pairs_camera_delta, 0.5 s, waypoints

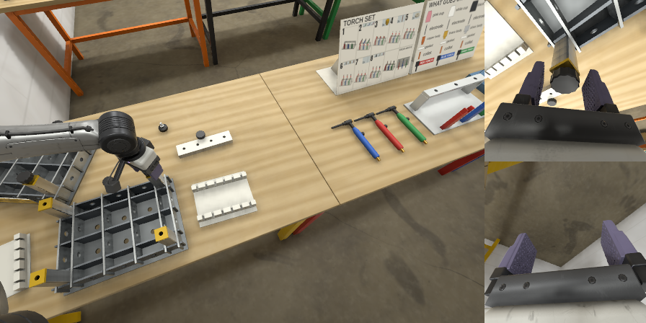R 539 153 374, 0 50 87, 92 34 -19, 94. L -279 22 620, 0 50 87, -91 -37 21, 56. Base. Head 23 60. Camera 711, 0 -50 -87

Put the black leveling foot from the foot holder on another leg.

R: position x=+0 y=+0 z=+0 | L: position x=+24 y=-59 z=-17 rotation rx=+0.2 ry=-1.5 rz=-3.0 | base forward=+0 left=+0 turn_left=+0.0
